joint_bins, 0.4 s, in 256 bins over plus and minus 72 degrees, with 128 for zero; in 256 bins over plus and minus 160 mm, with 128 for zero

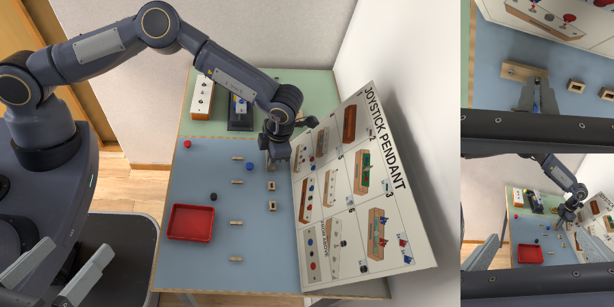R joints 35 -6 1 125 53 81 27, 330 -192 1121, 32 89 -32, 90 -18 40, 110. L joints 7 71 28 49 130 -72 34, 651 158 838, 0 0 -100, 19 -98 0, 7. Torso joints 514. Base. Camera 543 -302 1524, -1 57 -82, 100 4 1

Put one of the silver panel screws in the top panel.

128 128 128 128 128 128 128 255 135 111 131 148 130 128 131 0 128 128 128 128
